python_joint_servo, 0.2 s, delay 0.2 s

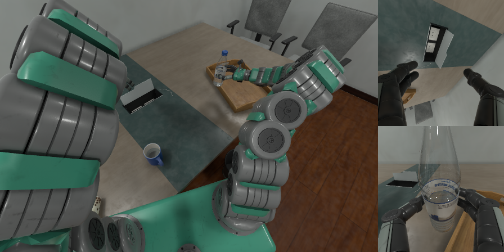R joints 24 17 22 21 55 22 -45, 721 -433 925, 75 61 -25, 63 -77 0, 54, tips 0 -35 145, 12 35 146, -12 35 146. L joints 11 3 -24 25 72 15 -173, 674 117 1028, 54 -8 -84, 67 64 37, 89, tips 0 54 146, 12 -53 147, -12 -53 147. Camera 19 -21 1481, 55 -17 -82, -29 -96 0
right.servo_j([0.420, 0.298, 0.382, 0.365, 0.966, 0.381, -0.778])
right.gripper.move(0.054)
right.move_thumb(0.000, -0.035, 0.145)
right.move_index(0.012, 0.035, 0.146)
right.move_middle(-0.012, 0.035, 0.146)
left.servo_j([0.189, 0.053, -0.420, 0.444, 1.249, 0.265, -3.013])
left.gripper.move(0.089)
left.move_thumb(0.000, 0.054, 0.146)
left.move_index(0.012, -0.053, 0.147)
left.move_middle(-0.012, -0.053, 0.147)

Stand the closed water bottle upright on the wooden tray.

right.servo_j([0.392, 0.308, 0.437, 0.333, 1.014, 0.351, -0.723])
right.gripper.move(0.039)
right.move_thumb(0.000, -0.010, 0.137)
right.move_index(0.012, 0.014, 0.141)
right.move_middle(-0.012, 0.014, 0.141)
left.servo_j([0.188, 0.053, -0.420, 0.443, 1.248, 0.265, -3.011])
left.gripper.move(0.090)
left.move_index(0.012, -0.052, 0.147)
left.move_middle(-0.012, -0.052, 0.147)
